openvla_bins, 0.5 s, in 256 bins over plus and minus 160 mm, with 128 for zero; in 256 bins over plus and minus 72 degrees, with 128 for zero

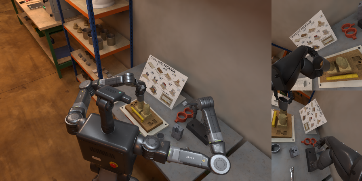R 356 137 1332, 1 73 69, 4 -69 73, 56, tips 15 11 125, 24 82 126, 7 82 126, -10 41 66, -21 39 59. L 34 19 1562, 0 72 69, -64 53 -56, 48, tips 15 -14 124, 24 -78 125, 6 -76 125, -10 -42 56, -22 -42 51. Base. Camera 2185, 0 -72 -69

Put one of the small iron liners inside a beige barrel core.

128 128 128 128 128 128 151 128 128 128 128 128 128 128 128 128 128 128 128 128 128 128 129 128 133 128 128 127 88 128 128 128 128 128 128 128 128 128 128 128 128 128 128 128 128 128 128
